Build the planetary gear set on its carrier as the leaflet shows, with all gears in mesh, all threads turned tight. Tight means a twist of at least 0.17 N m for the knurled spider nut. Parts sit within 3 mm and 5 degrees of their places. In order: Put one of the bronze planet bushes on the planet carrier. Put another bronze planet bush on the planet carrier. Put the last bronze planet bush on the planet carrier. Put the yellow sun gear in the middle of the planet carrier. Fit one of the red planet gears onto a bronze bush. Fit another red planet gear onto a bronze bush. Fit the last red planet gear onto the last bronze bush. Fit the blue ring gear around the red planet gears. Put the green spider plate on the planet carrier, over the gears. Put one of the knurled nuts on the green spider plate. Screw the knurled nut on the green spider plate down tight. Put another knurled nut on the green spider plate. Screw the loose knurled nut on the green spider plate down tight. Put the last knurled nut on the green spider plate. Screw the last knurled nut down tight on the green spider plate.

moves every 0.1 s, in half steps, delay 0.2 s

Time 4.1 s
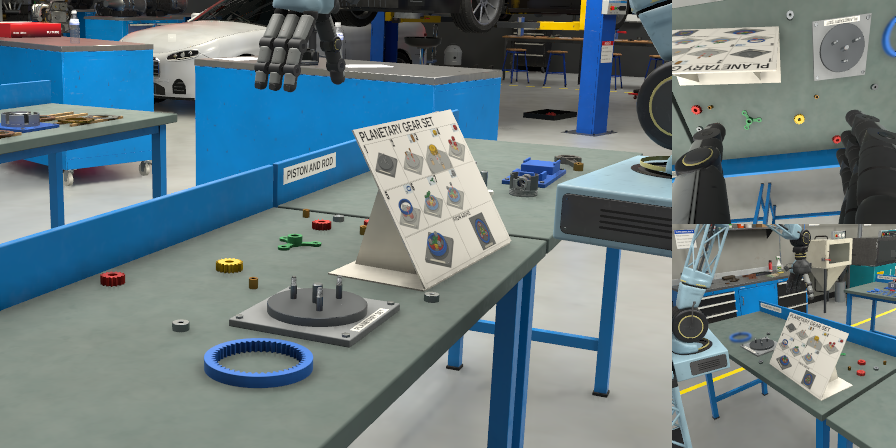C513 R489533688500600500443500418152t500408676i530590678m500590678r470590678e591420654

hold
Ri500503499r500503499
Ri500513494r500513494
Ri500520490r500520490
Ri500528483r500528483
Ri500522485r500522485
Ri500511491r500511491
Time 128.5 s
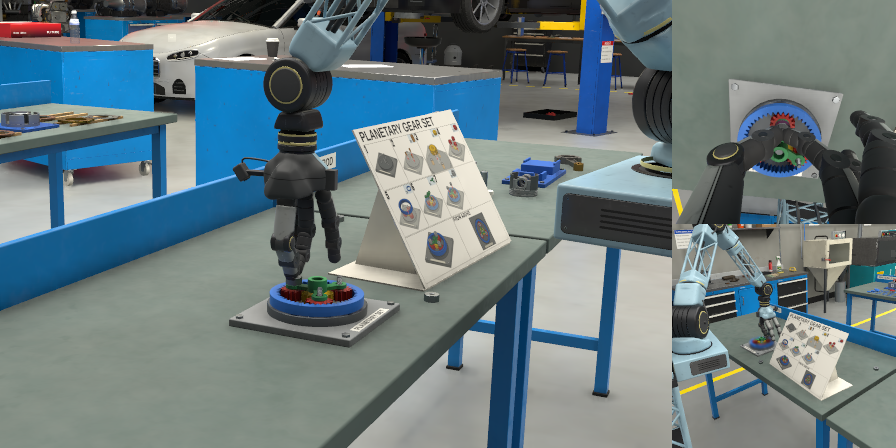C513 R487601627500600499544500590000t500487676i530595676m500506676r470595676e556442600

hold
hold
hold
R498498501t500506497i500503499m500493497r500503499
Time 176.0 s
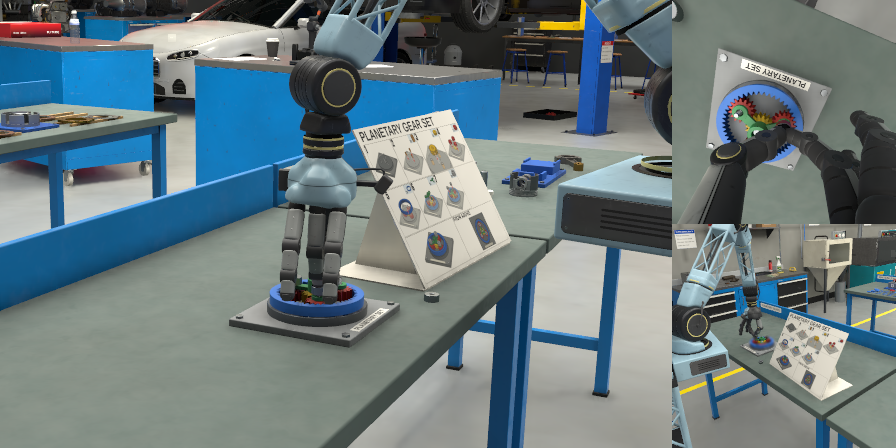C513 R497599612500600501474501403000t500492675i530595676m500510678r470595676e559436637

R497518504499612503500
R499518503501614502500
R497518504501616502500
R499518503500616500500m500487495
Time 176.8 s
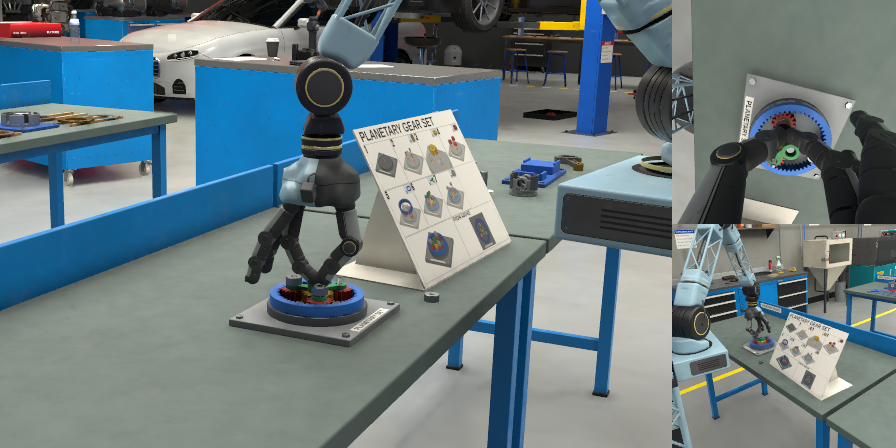C513 R497600612501600500406501534000t500492675i530595676m500510678r470595676e561434616

R502518504503612501500
R502518504502610499500
R504518503500610500500
R504518503503610501500
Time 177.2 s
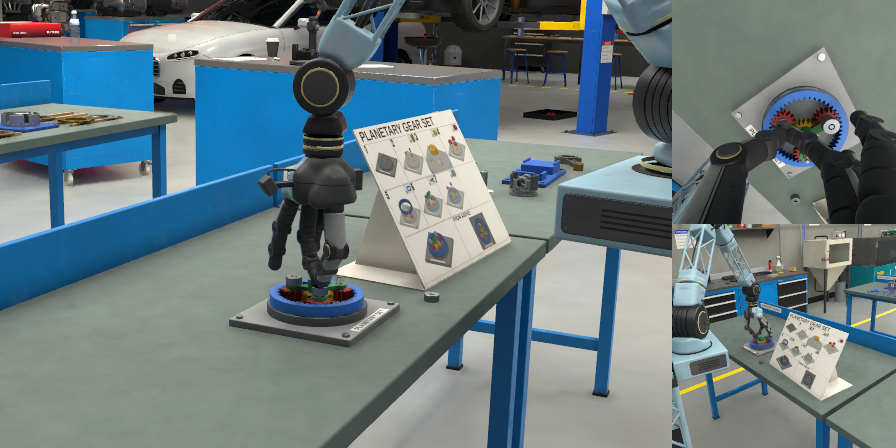C513 R497600612500600500462501593000t500492675i530595676m500510678r470595676e563435604

R503518501502608499500
R503518501502604499500
R503508501502574499500
R503494501502534499500
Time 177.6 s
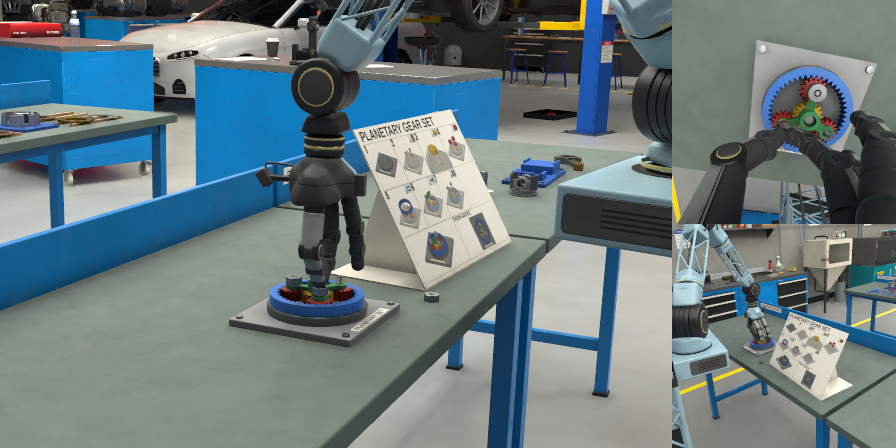C513 R497600612500600499540501592000t500492675i530595676m500510678r470595676e564437594

R501490502
hold
hold
hold
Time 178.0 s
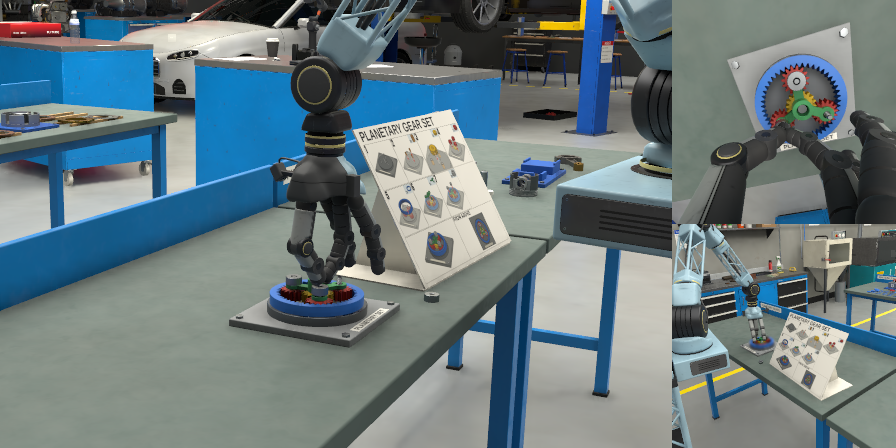C513 R498599612500600500568500573000t500492676i530595676m500510678r470595676e566438589

R497498499500458500500
R499498498500414500500
R498498501500398500500i500498500m500488495r500499501
R498498501500396500500t500502499i500500499m500496498r500501500
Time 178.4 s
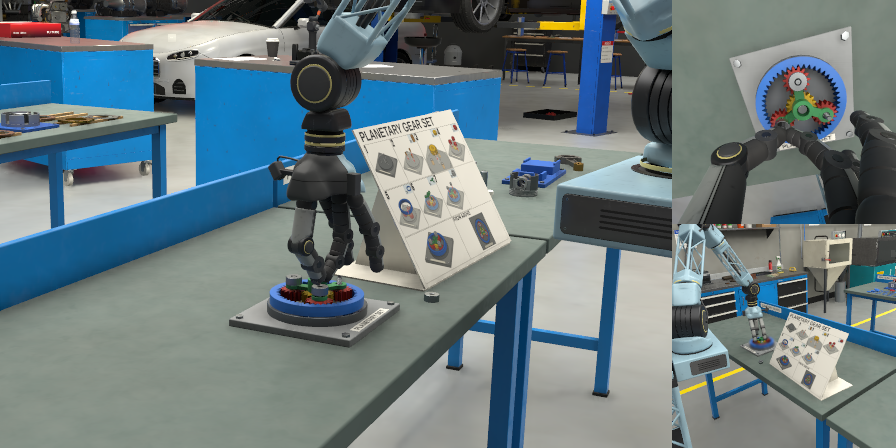C513 R498598612500600500559500581000t500492676i530595676m500510678r470595676e565437590

R500500500500394500500i500507497r500507497
R501500502500392500500t500501499i500512495r500510495
R500500500500394500500i500511494r500511494
R500498500500394500500i500508495r500508495
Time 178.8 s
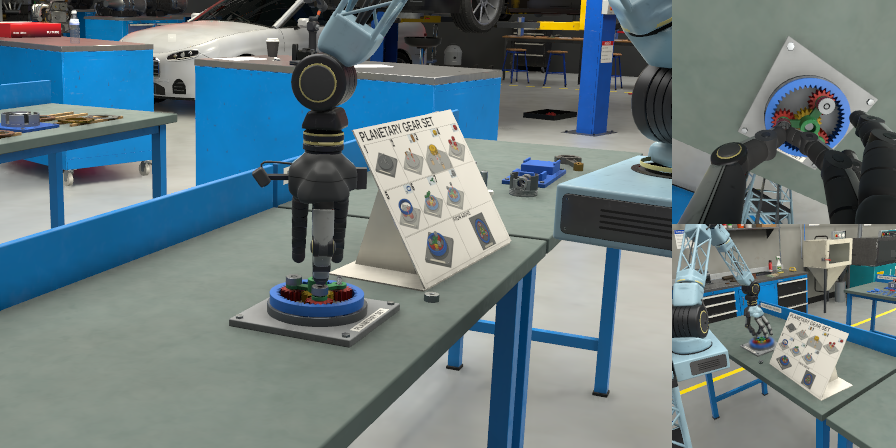C513 R497598612500600500484500599000t500491676i530596675m500511678r470596676e564435601

R498500501500394500500m500496499r500506497
R499500503500394500500i500504498r500504498
R500500500499394498500e493498544
R500500500499394498500m500496498
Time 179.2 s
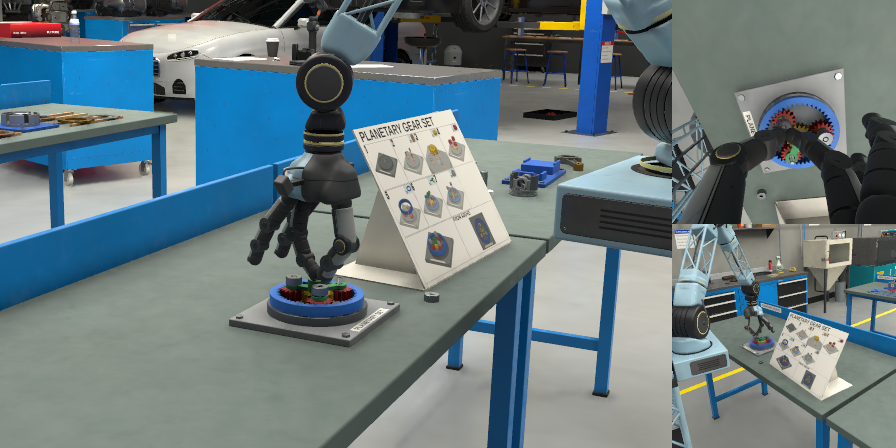C513 R497598612500600501418500557000t500491676i530608669m500510678r470608669e563433611

R500500500500394500500
R500500500500394500500
R500500500500394500500
R500500500500394500500
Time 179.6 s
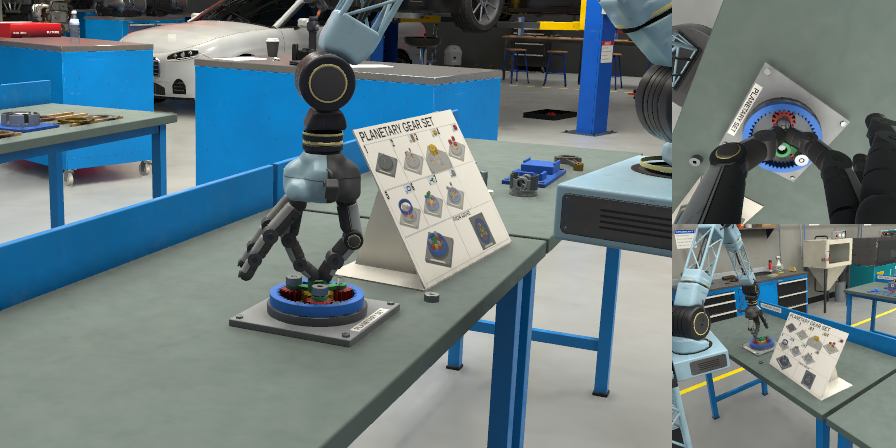C513 R497598612500600500402500480000t500490676i530610668m500510678r470610669e562433621

R500500500499394498500t500501499
R500500500499396498500
R500502500500396500500m500497499
R502502499500394500500
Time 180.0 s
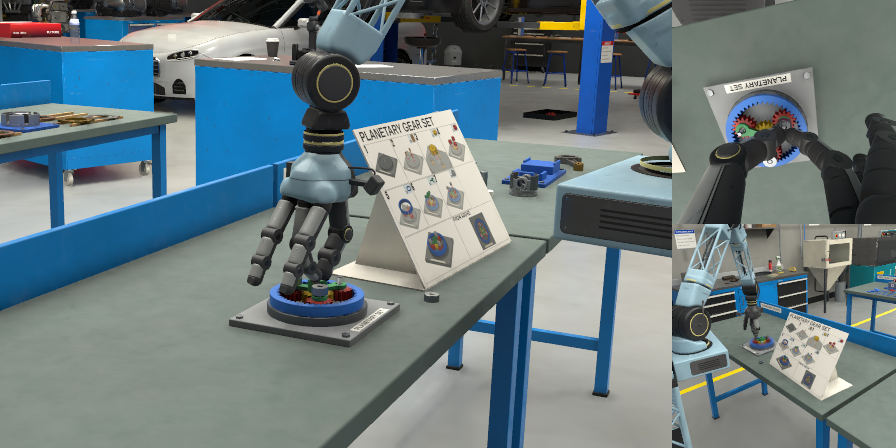C513 R497598612500600500447500415000t500490675i530610668m500510678r470610669e561434632

R502500499500396500500
R500500500500398500500
R500500500500398500500
R500500500500398500500t500502499
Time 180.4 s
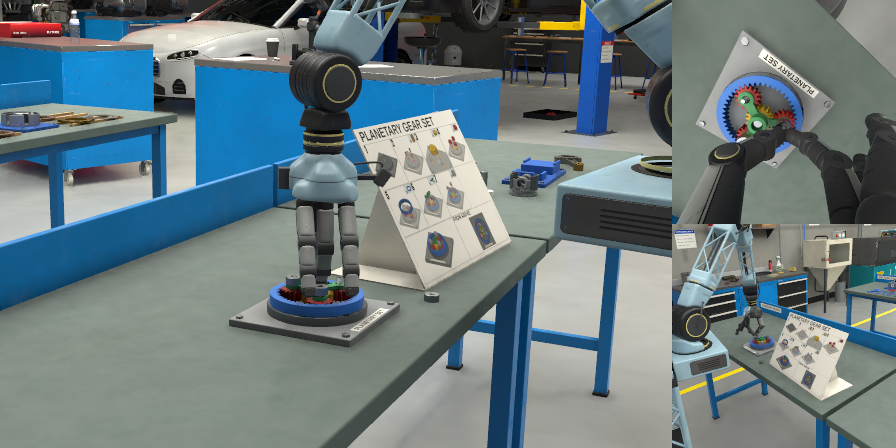C513 R497598612500600500523500403000t500490675i530610668m500510678r470610669e559436643

R502500499502400499500e493516544
R503500501502402499500
R502502499500404500500
R501502502499404498500
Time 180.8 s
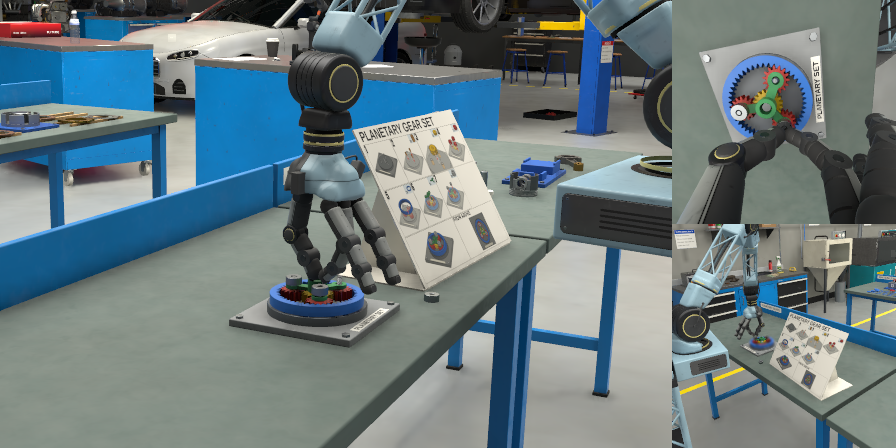C513 R497598612500600500584500446000t500490675i530610668m500510678r470610669e558439654

R501500502499402498500
R500500500500404500500
R500500500500406500500
R501504502500418500500
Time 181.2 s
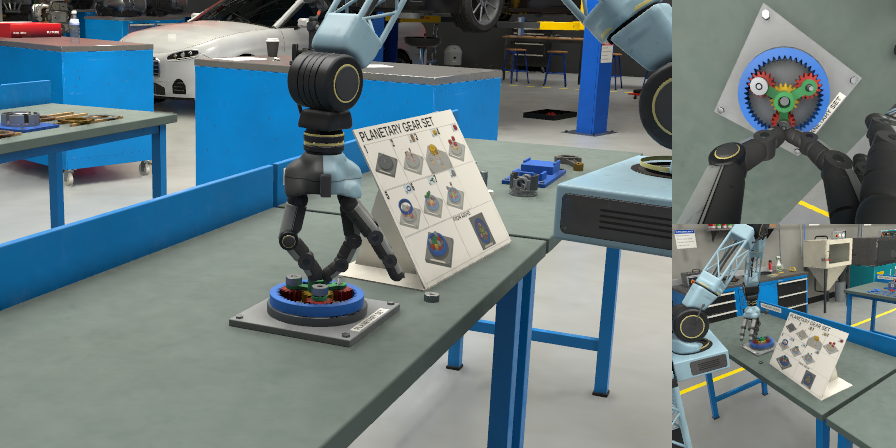C513 R498598612500600500599500517000t500490675i530610668m500510678r470610669e557445665

R501518502500454500500e485532532
R500526500500498500500
R499518498500546500500t500502499i500501499m500496498r500501499
R499516498500582500500t500505499i500499500m500490497r500499500
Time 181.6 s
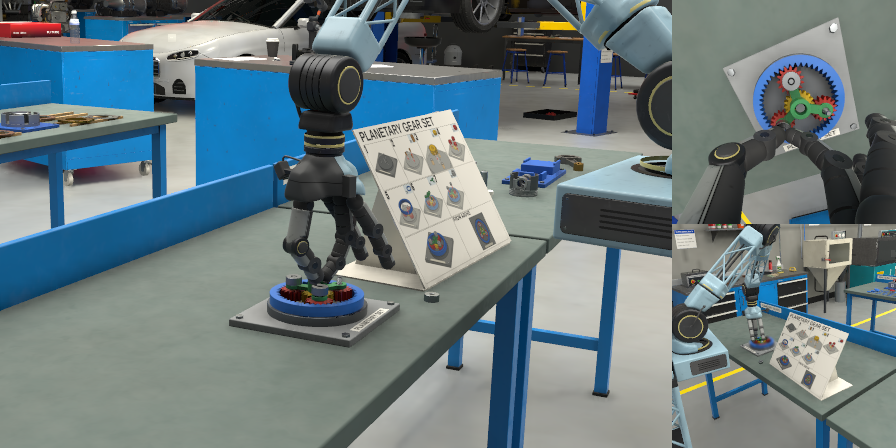C513 R498599612500600500574500567000t500490675i530610668m500510678r470610669e554451674

R499516498500596500500t500507498i500495503m500487496r500496502
R500516500498600501500i500492505r500492505
R500516500500600500500i500492505r500492505
R500516500500600500500i500492504r500492505
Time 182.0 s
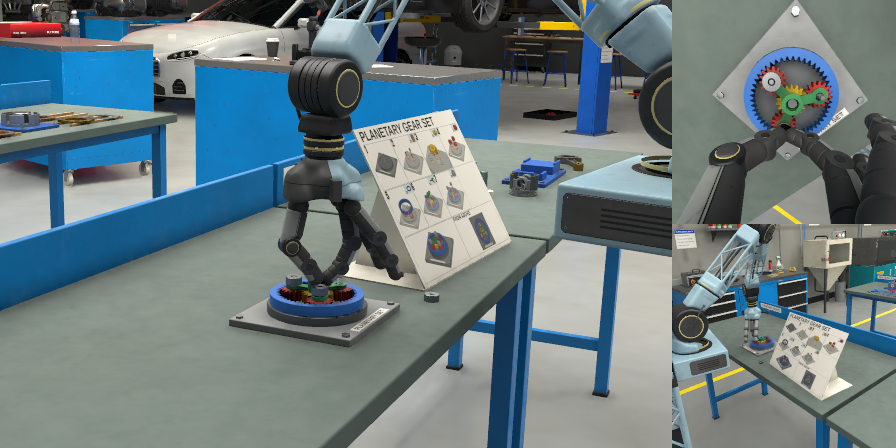C513 R497600612500600500597500524000t500492674i530609669m500511677r470608669e555447667

R500516500500602500500t500507498i500494503m500487496r500494503
R500516500500604500500i500495502
R497516499500604500500i500496502
R498516501500606500500r500497501
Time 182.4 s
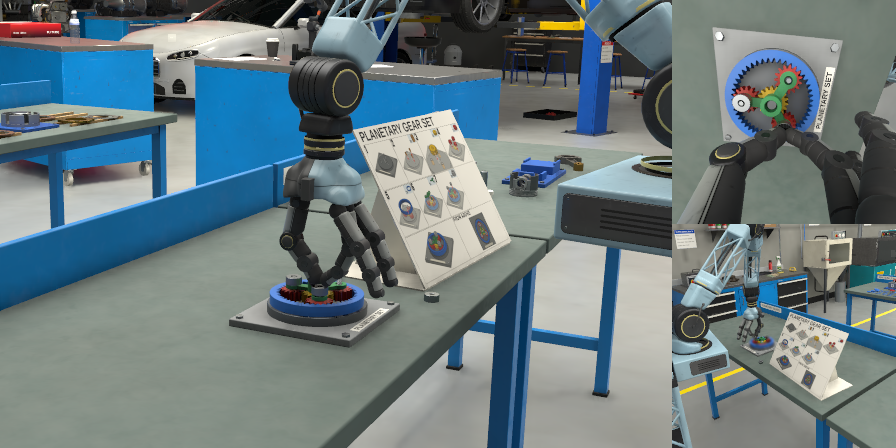C513 R497600612500600500588500453000t500492674i530599674m500510677r470599675e556442657

R498516501498608501500
R498516501498610501500
R498516501500610500500i500499500
R498516501500610500500
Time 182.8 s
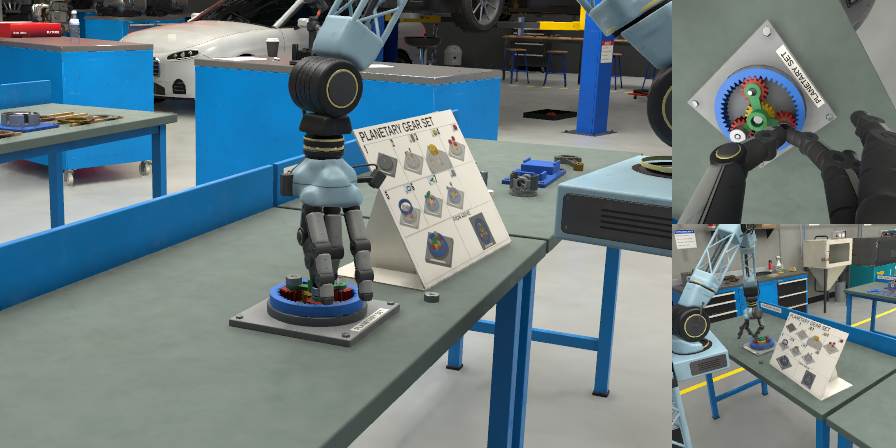C513 R497600612500600500530500405000t500492675i530595676m500510677r470595676e558438645

R498516501500610500500
R498516501498610501500
R499516503500612500500
R499516503501614502500
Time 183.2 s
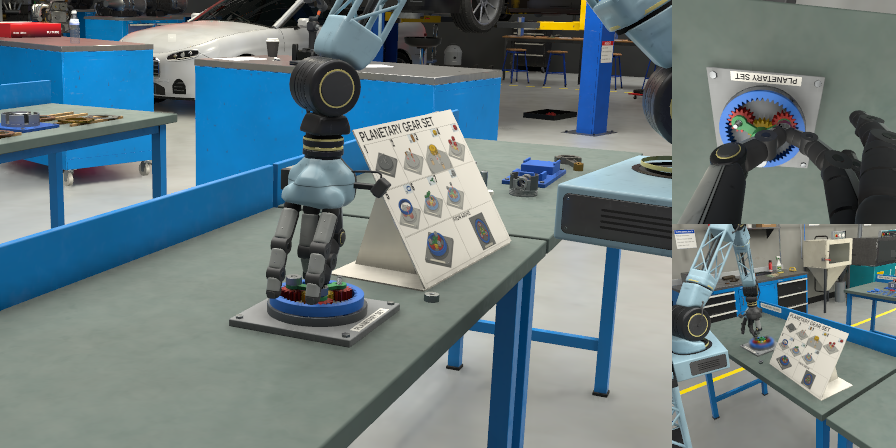C513 R497600612500600500452500412000t500492675i530594676m500510678r470595676e559435634

R499516503501614502500
R499516503501614502500
R499516503500616500500
R501516502500616500500
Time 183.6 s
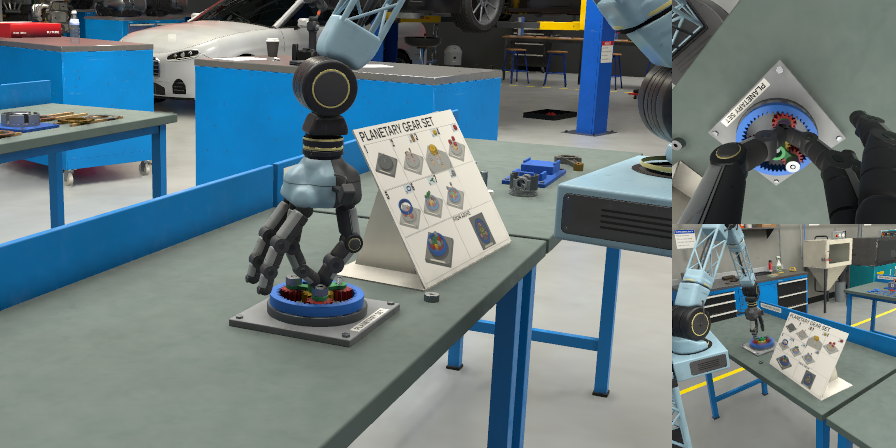C513 R497600612500600500403500476000t500492675i530594676m500510678r470595676e560434624

R501516502501614502500e499510437
R501516502501614502500e500512435
R501516502501614502500
R501516502500612500500
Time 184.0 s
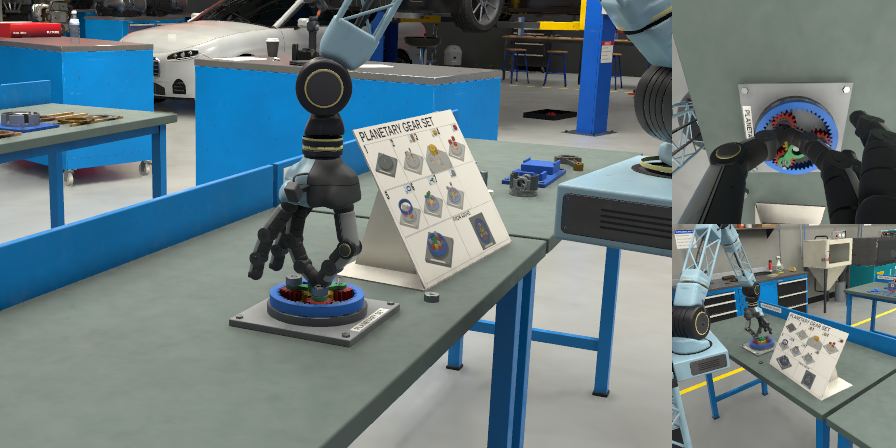C513 R497600612500600500418500557000t500492675i530594676m500510678r470595676e562434613

R501516502502610499500
R501516502502610499500
R502516499502610499500
R502516499500608500500
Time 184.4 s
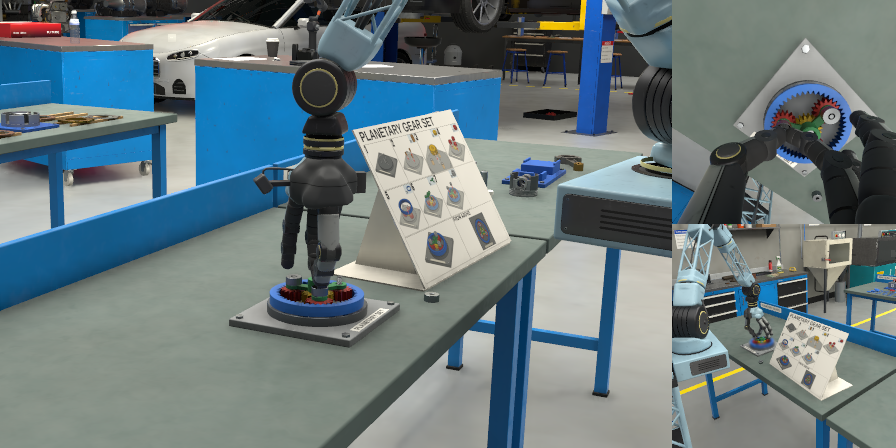C513 R497600612500600499485501599000t500492675i530594676m500510678r470595676e563436601

R502516499500600500500
R500504500502566499500
R500492500502526499500
R500488500
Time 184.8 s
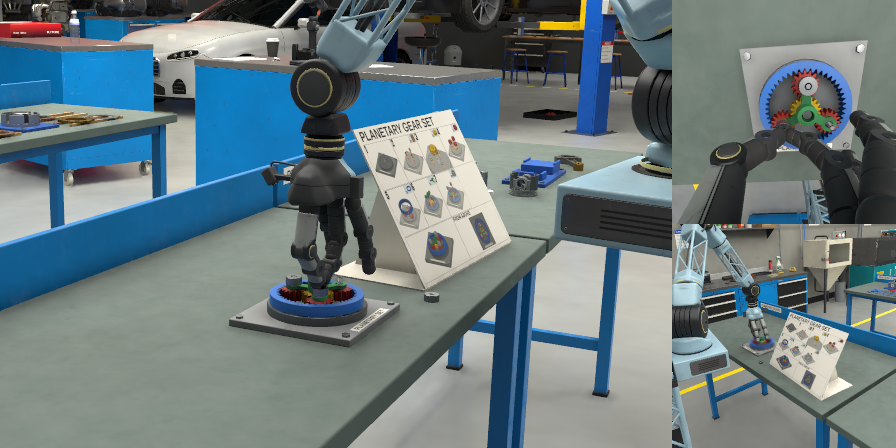C513 R497600612500600499559501581000t500492675i530594676m500510678r470595676e564438591

hold
R500498500500502500500
hold
R500500500500496500500
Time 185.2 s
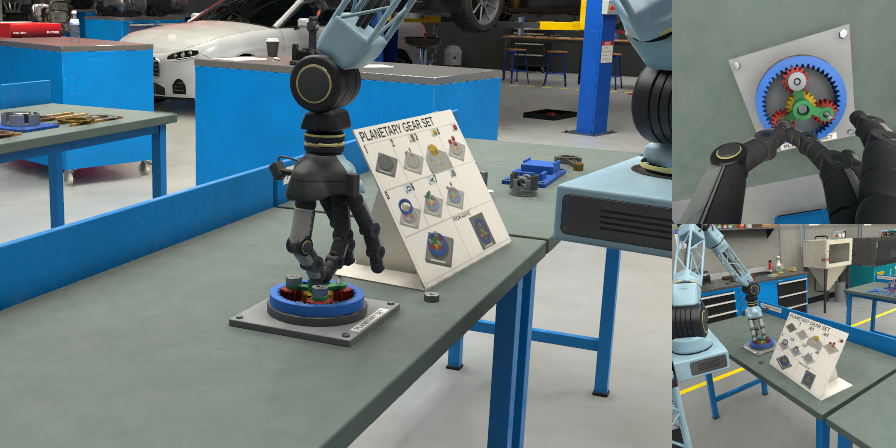C513 R498598612500600500568500574000t500491675i530594676m500510678r470595676e566438588

R500498500500462500500
R498498501500422500500
R499500503500400500500t500505499i500496502m500492497r500496502
R499500503500394500500t500502499i500504499m500496498r500503499
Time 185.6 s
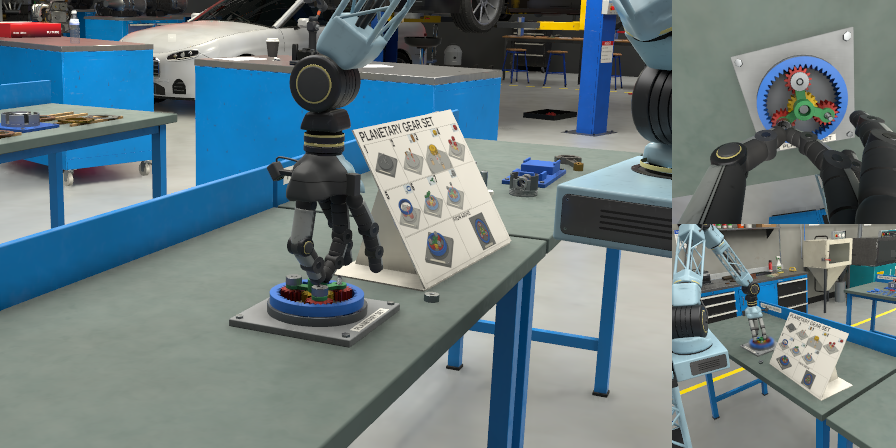C513 R498598612500600500559500581000t500491675i530594676m500510678r470595676e565438590

R501500502500394500500i500509496r500509496
R501500502500394500500t500502499i500512494r500512494
R500500500500394500500t500502499i500510494r500510494
R500498500500394500500i500508496m500496498r500507496
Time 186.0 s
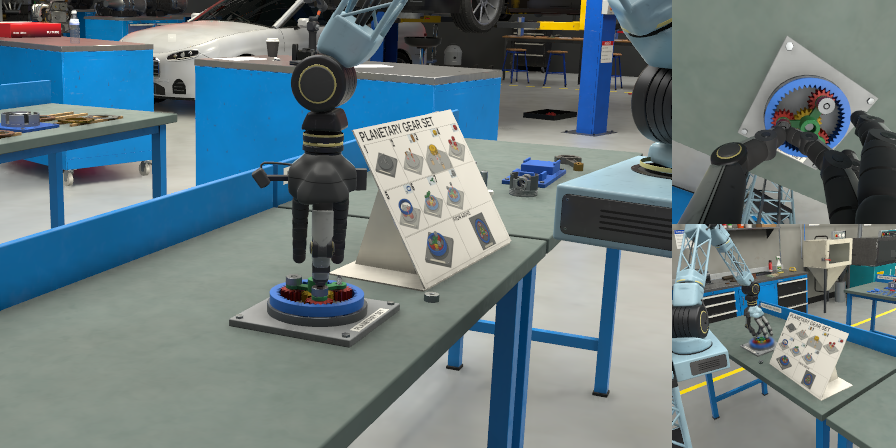C513 R497598612500600501486500599000t500491676i530597675m500510678r470597675e564435600

R498498501500394500500i500505497r500505497
R498500501499394498500t500501499i500503498
R500500500499394498500r500502499
R500500500500394500500
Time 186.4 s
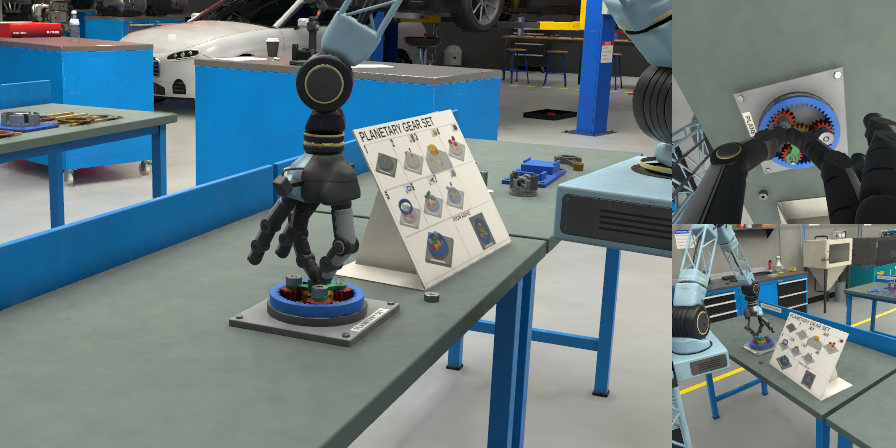C513 R497598612500600501419499558000t500491676i530609669m500511678r470608669e563433611

R500500500500394500500
R500500500499394498500
R500500500499396498500r500500499e492502542
R500500500500396500500
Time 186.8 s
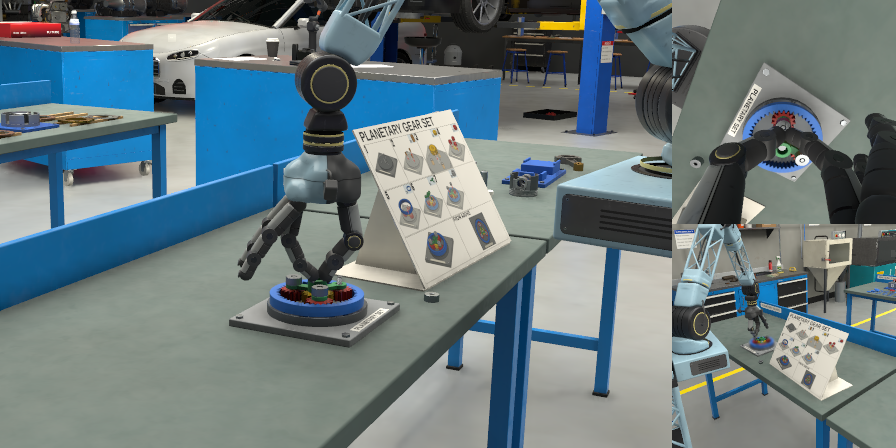C513 R497598612500600501402500482000t500490675i530610668m500510678r470610668e562433622

R502500499500394500500
R500502500500394500500r500501500
R500502500500394500500
R502500499500394500500
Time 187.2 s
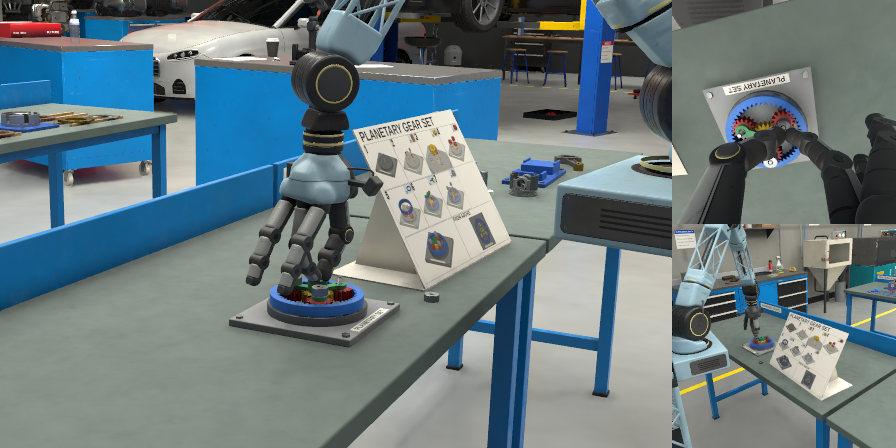C513 R497598612500600500445500417000t500490675i530610668m500510678r470610668e561434631

R500500500502396499500
R500500500502398499500
R500500500499398498500
R503500501499400498500
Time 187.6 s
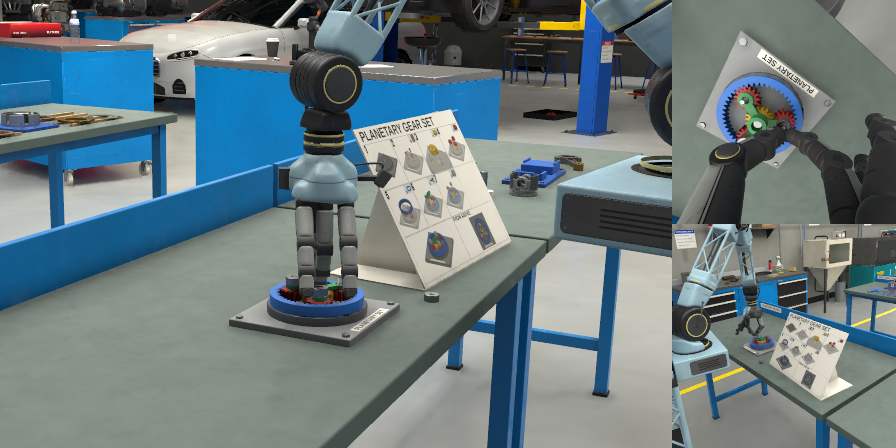C513 R497598612500600501521501402000t500490675i530610668m500510678r470611668e559436642

R501500502500400500500
R501500497500402500500
R502500499500402500500
R501502502500402500500
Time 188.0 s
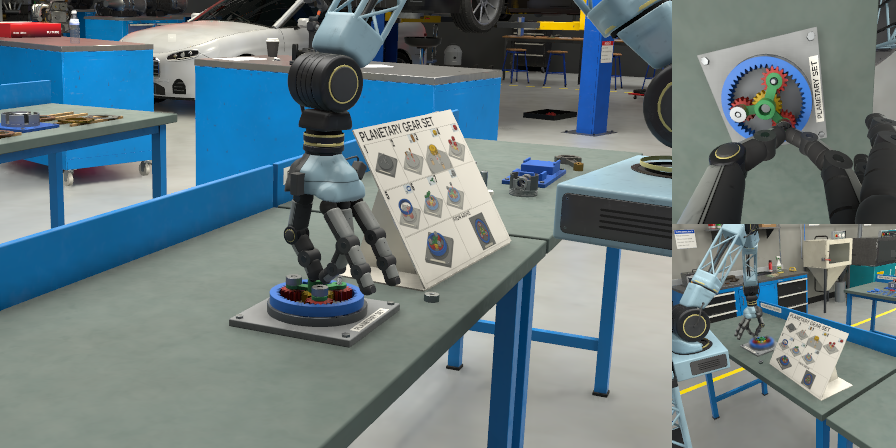C513 R497598612500600500583500444000t500490675i530610668m500510678r470611668e558439653

R501502502499404498500m500497499
R500500500499404498500
R501500502500406500500
R501504502500416500500
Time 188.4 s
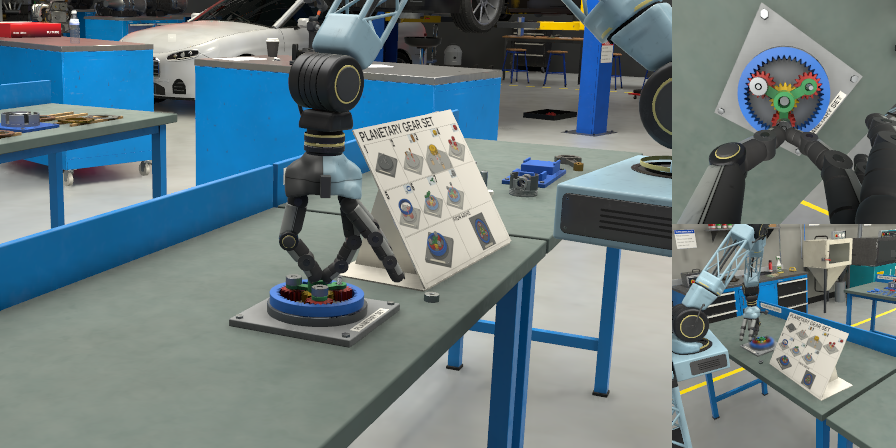C513 R497598612500600500599500515000t500490675i530610668m500510678r470611668e556445665

R500516500500450500500
R500526500500492500500
R501518497500542500500
R502516499500580500500t500504498m500491497
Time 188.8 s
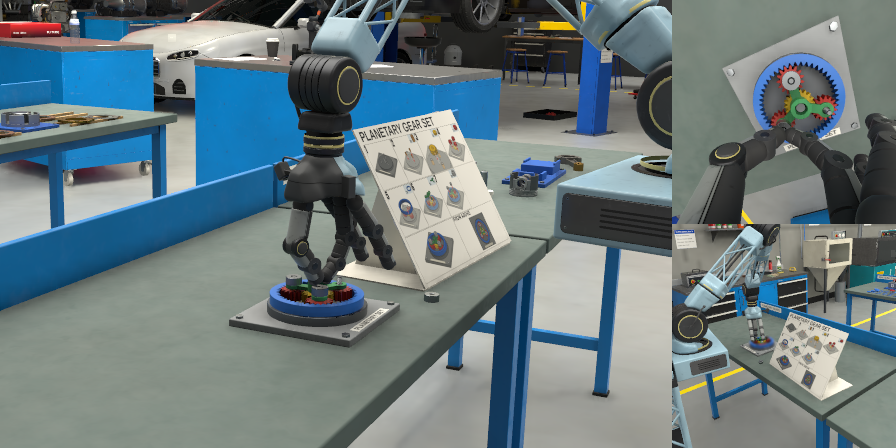C513 R497600612500600500575500566000t500490675i530610668m500510678r470611668e554451674

R502516499500596500500t500506498i500495503m500488496r500497502
R501516497500600500500t500507498i500492505r500494503
R501516497500600500500i500492505m500488496r500493504
R500516500500600500500i500492505r500493504
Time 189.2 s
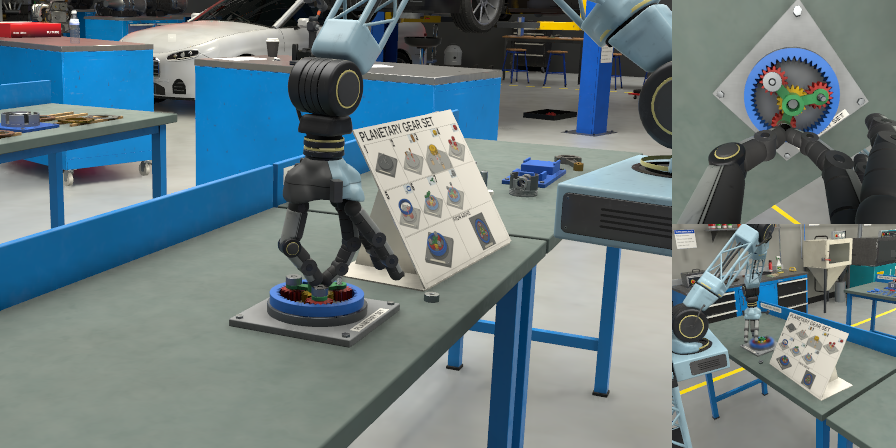C513 R497600612500600500597500526000t500491674i530609669m500510677r470610668e555447667

R500516500500600500500i500494503r500492504
R499516498500602500500
R499516498497604499500t500507498i500497501m500487496r500495503
R499514498498606501500i500497501r500496502e498488440
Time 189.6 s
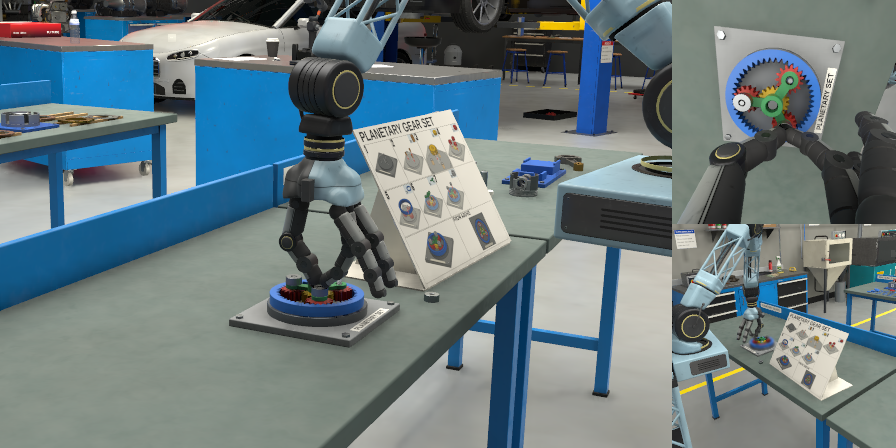C513 R497600612499600501589501454000t500492674i530599675m500510677r470601673e556441655

R499516498500608500500e498490436
R499516498500610500500e498494440
R497516499498610501500e498496445
R498516501498610501500e497496445
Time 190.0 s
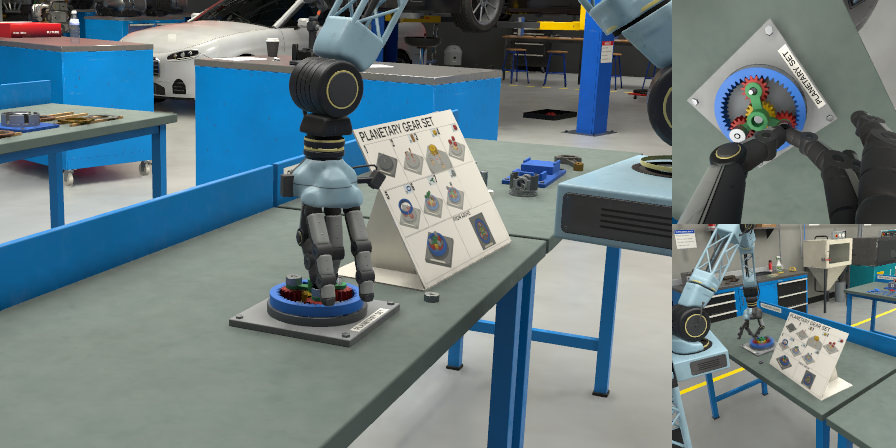C513 R497600612500600501532501405000t500492675i530595676m500510677r470596676e558437643

R498516501498610501500
R498516501498610501500
R498516501498612501500
R498516501500614500500
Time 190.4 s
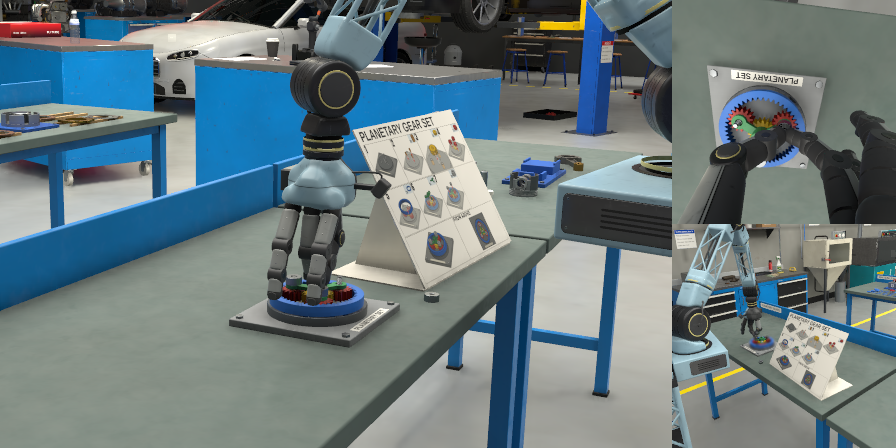C513 R497600612500600500454500411000t500492675i530595676m500509678r470595676e559435632

R498516501501614502500
R498516501501614502500
R499516503501616502500
R499516503500616500500
